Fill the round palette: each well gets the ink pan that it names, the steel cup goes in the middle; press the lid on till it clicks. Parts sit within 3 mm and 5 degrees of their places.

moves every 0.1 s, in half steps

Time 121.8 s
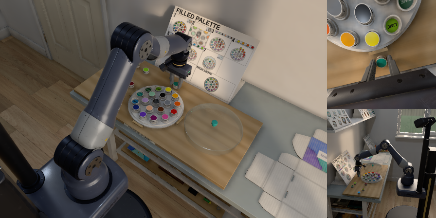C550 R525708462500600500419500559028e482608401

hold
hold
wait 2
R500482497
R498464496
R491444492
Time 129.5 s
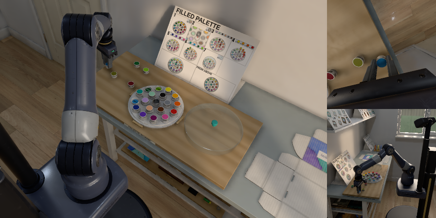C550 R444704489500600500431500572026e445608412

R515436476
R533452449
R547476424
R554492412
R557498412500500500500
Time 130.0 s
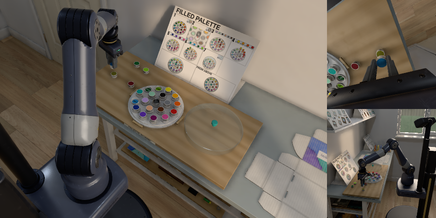C550 R452695476500600500431500572026e449596399

R557500412
R554498412
R556498411
R556500414
R556500414
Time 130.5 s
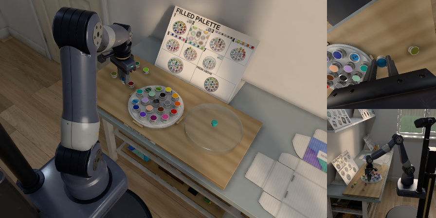C550 R469695450499600501431499572026e453588382

R555502415500498500500
R544516430
R536530446
R520532470
R509526487
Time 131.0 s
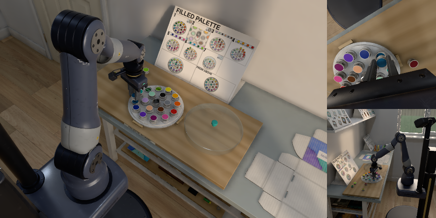C550 R480700434499600501430499572026e456585374

R503514497
R501504498
hold
hold
R498502499
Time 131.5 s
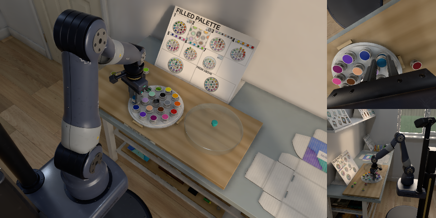C550 R480702433499600500430499572026e457585375

R498504499
R498508499
R500512500
R500508500
R501502498
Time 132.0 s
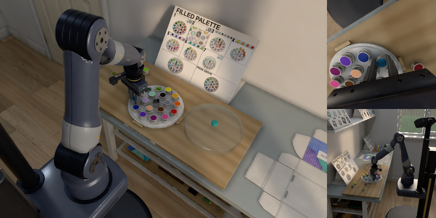C550 R480704433499600500430499572026e457586377

hold
hold
R500500500500500500510
R500500500500500500507
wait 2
R501498498
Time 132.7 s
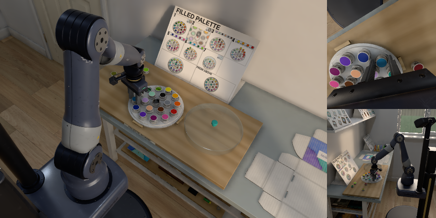C550 R480704433499600500430499572033e457586377

R500486500
R499472510501500498505
R498468533501494498500
R499474557500488500500
R497486577499486502500
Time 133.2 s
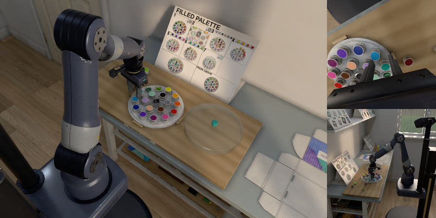C550 R480698440500600501427500568038e457586378

R497494590500484500500
R496498594500484500500
R495498591500486500500
R495500591500486500500
R495500591501484498500
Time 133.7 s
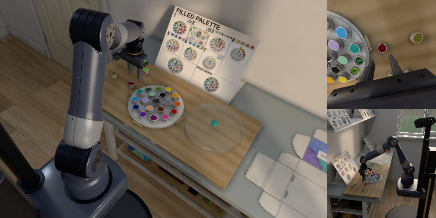C550 R479698466500600500418500557038e459596396

R496498594501484498500
R497498592502486501500
R498502585502486501500
R499506575501486498500
R497514553501492498500
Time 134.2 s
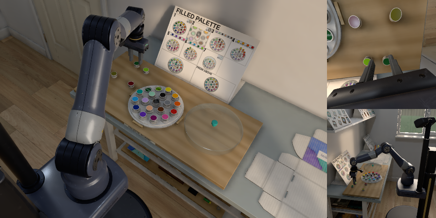C550 R478699491501600500411501545038e460610413

R498520530
R501514511
R500504500502500501500
hold
hold
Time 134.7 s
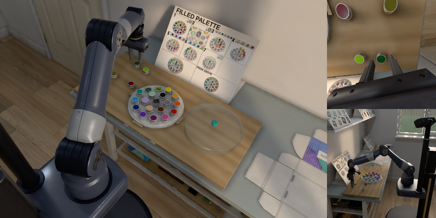C550 R477702495500600500410500544038e460615417

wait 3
R501496496
hold
R501496498
hold
R500498497
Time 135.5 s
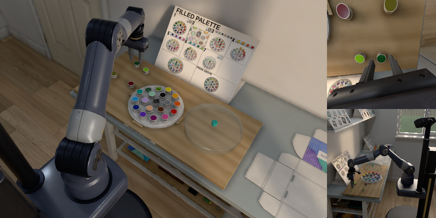C550 R478702495500600500410500544038e460614416

R500508497
R501526498
R503532500
R501524498
R500512497
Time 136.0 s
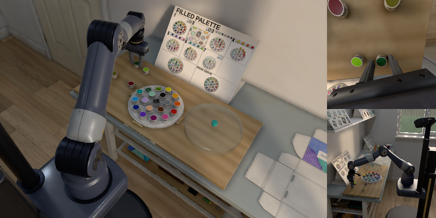C550 R478707495500600500410500544038e461616418

hold
hold
R501498498500500500462
hold
hold
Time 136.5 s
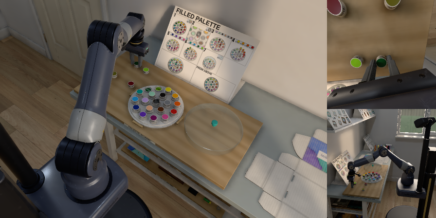C550 R478708495500600500410500544030e461617418

hold
hold
hold
R501480496
R501460493
R503440484
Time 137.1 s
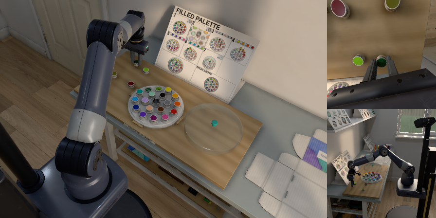C550 R478706495500600500410500544026e461615417

R509432471
R522452440
R532478411
R535492398
R535498398500498500500
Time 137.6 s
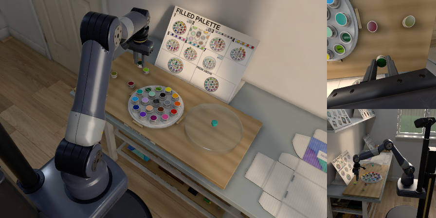C550 R484694477500600500410500544026e462601402

R535500398
R535502401
R531514415
R524526436
R514532462
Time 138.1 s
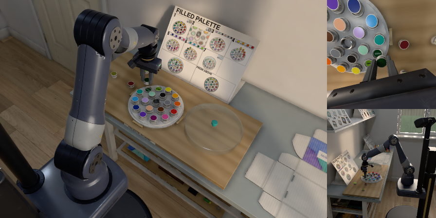C550 R493698453500600500410500543026e464592388

R505528485
R501516496
R500504497
hold
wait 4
R500500500
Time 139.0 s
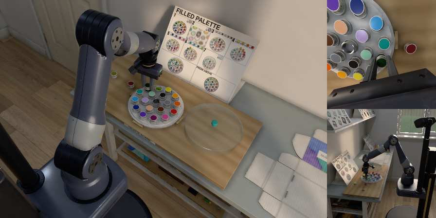C550 R493701451500600500410500543026e464593389

hold
hold
hold
R501502498
R503508497
R503512497
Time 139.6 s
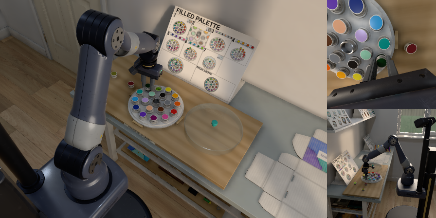C550 R493702452500600500410500543026e465593389

R501512498
R501508498
hold
hold
R498500499500500500510
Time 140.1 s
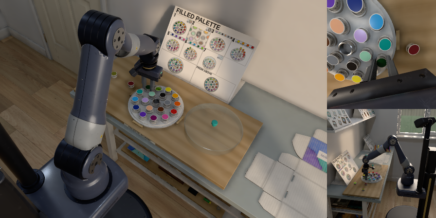C550 R494704451500600500410500543026e465594390

R498500499500500500507
hold
hold
R500490500
R500476503
R497466521500504500505
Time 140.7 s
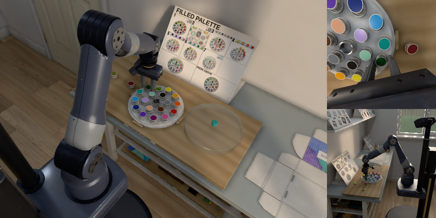C550 R493703452500600500410500543033e465593390

R492468549500510500500
R490480573500514500500
R488492590500516500500
R487498595502516501500
R488502590502514501500
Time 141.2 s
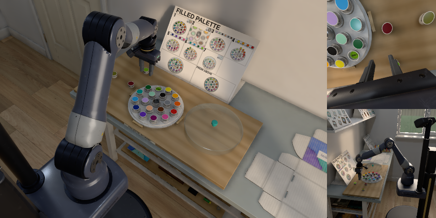C550 R491698473500600500416500555038e465601401

R491510569500510500500
R495522543
R497520521503502500500
hold
hold
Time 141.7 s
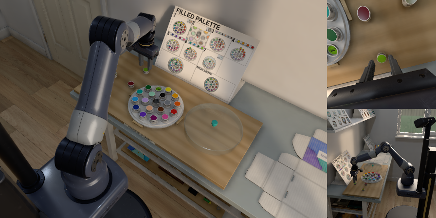C550 R489702484500600500419500559038e465608410

R500498497
hold
R500508497
R500526500
R500532500
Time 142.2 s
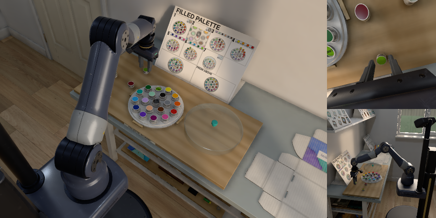C550 R489706484500600500419500559038e466609411

R501524498
R501510498500500500500
hold
hold
R500498497500500500462
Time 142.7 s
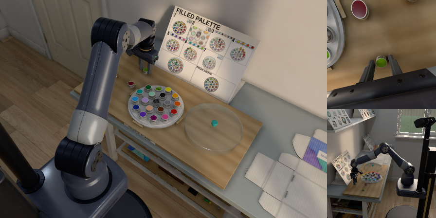C550 R489708484500600500419500559036e466611412

hold
hold
hold
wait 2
R500482497
R501462496
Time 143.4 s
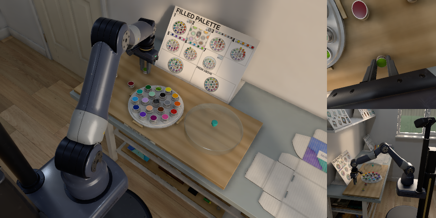C550 R489707484500600500419500559026e466610412

R506442484
R513432469
R527452441
R542480415
R549494403
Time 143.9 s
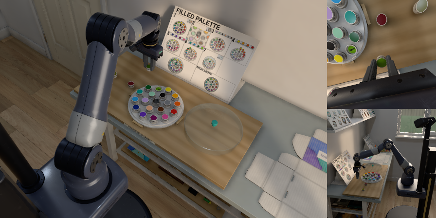C550 R495695472500600500419500559026e467600400

R547500406
R541514419
R531526437
R517532462
R507528485
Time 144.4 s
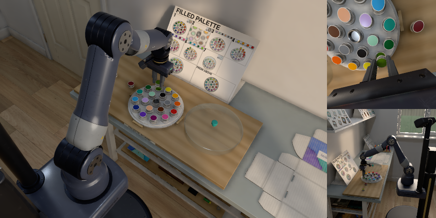C550 R505700453500600500419500559026e470595391

R503516497
hold
hold
R498504499
R498508499
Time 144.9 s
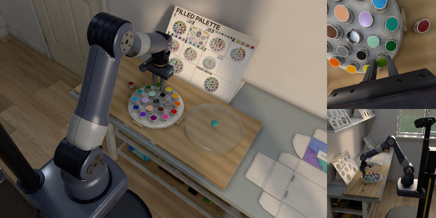C550 R505702453500600500419500559026e470596392

R498512499
R500512500
hold
R500500497
R500500497
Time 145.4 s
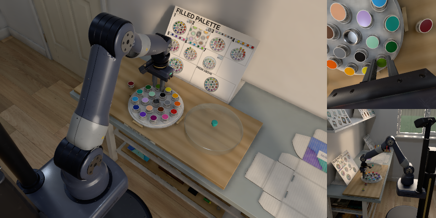C550 R505704453500600500419500559026e471597393

hold
R500500500500500500510
R500500500500500500507
hold
hold
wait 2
